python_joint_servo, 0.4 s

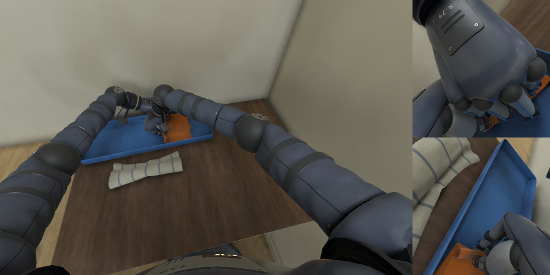R joints 67 -11 -77 43 70 -63 -46, 585 145 33, 18 -24 -95, -3 97 -25, 0, tips 13 36 125, 20 50 125, 5 51 125, -13 47 122, -28 49 109. L joints 59 22 -54 40 107 -67 -95, 669 138 33, 18 -25 -95, -3 96 -26, 0, tips 16 -37 124, 22 -52 126, 4 -52 126, -12 -47 122, -28 -49 110. Torso joints 762. Base. Head -5 53. Camera 124 -6 605, 60 -5 -80, -8 -100 0
right.servo_j([1.172, -0.194, -1.336, 0.754, 1.226, -1.092, -0.795])
right.gripper.move(0.000)
right.move_thumb(0.013, 0.036, 0.125)
right.move_index(0.020, 0.050, 0.125)
right.move_middle(0.005, 0.051, 0.125)
right.move_ring(-0.013, 0.047, 0.122)
right.move_little(-0.028, 0.049, 0.109)
left.servo_j([1.025, 0.381, -0.935, 0.697, 1.873, -1.163, -1.652])
left.gripper.move(0.000)
left.move_thumb(0.016, -0.037, 0.124)
left.move_index(0.022, -0.052, 0.126)
left.move_middle(0.004, -0.052, 0.126)
left.move_ring(-0.012, -0.047, 0.122)
left.move_little(-0.028, -0.049, 0.110)
torso.move(0.762)
base.move(0.000, 0.000, 0.000)
head.move(-0.081, 0.930)

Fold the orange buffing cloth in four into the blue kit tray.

right.servo_j([1.171, -0.194, -1.336, 0.755, 1.226, -1.093, -0.795])
right.gripper.move(0.029)
right.move_thumb(0.015, 0.024, 0.124)
right.move_index(0.021, 0.069, 0.125)
right.move_middle(0.004, 0.069, 0.125)
right.move_ring(-0.012, 0.065, 0.122)
right.move_little(-0.028, 0.069, 0.110)
left.servo_j([1.025, 0.381, -0.935, 0.697, 1.872, -1.163, -1.652])
left.gripper.move(0.028)
left.move_thumb(0.015, -0.025, 0.124)
left.move_index(0.021, -0.069, 0.126)
left.move_middle(0.004, -0.068, 0.125)
left.move_ring(-0.013, -0.070, 0.122)
left.move_little(-0.028, -0.071, 0.109)
